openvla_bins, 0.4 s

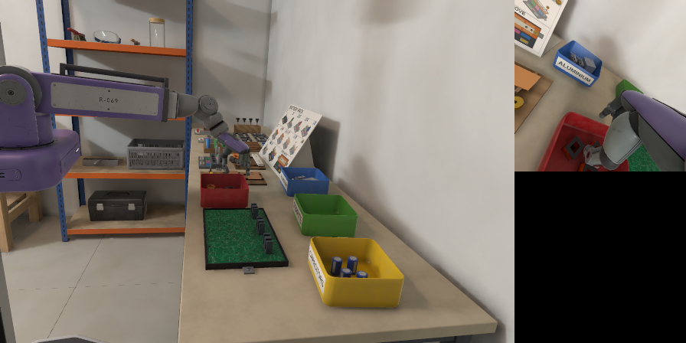R -66 -2 1128, -7 96 28, 99 10 -11, 31, tips 15 13 122, 15 83 123, 7 34 81, -8 30 72, -18 32 65. Base. Camera 417, 6 -96 -28

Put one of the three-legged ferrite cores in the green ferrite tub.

169 116 113 131 73 113 87 128 128 128 128 127 128 128 128 129 127 129 131 128 128 130 128 128 128
